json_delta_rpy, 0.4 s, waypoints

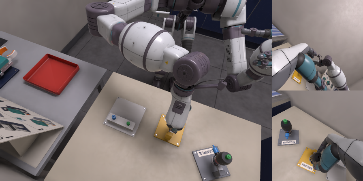R 839 -98 140, -25 13 -96, 91 -31 -28, 22, tips 21 29 153, 22 88 155, 9 56 79. L 628 113 362, 8 -100 -5, -99 -8 -6, 119, tips 21 13 152, 30 -130 154, 6 -130 154. Camera 1098 -239 744, -52 -5 -85, -12 99 2

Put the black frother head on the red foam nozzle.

{"right": {"position": {"x": -0.7, "y": 1.2, "z": -3.1}, "rotation": {"roll": -0.7, "pitch": -0.3, "yaw": -52.2}, "grip": 0.06, "thumb": {"thumb_x": 1.7, "thumb_y": 16.1, "thumb_z": -3.8}, "index": {"index_x": 2.2, "index_y": -15.4, "index_z": -3.2}, "middle": {"middle_x": 0.0, "middle_y": 0.1, "middle_z": 0.0}}, "left": {"position": {"x": 0.8, "y": 0.1, "z": -0.6}}}
